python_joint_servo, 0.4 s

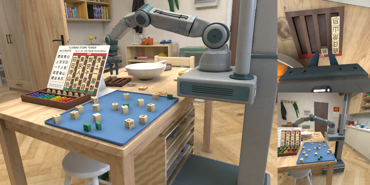R joints -6 68 -28 55 29 63 58, 741 -75 61, 1 -1 -100, 98 22 0, 31. Torso joints 496. Base. Camera -159 1058 334, 51 -81 -28, -85 -52 -5
arm.servo_j([-0.104, 1.180, -0.497, 0.952, 0.508, 1.105, 1.011])
arm.gripper.move(0.031)
torso.move(0.496)
base.move(0.000, 0.000, 0.000)

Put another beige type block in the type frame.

arm.servo_j([-0.221, 0.961, -0.475, 1.381, 0.489, 0.906, 0.880])
arm.gripper.move(0.039)
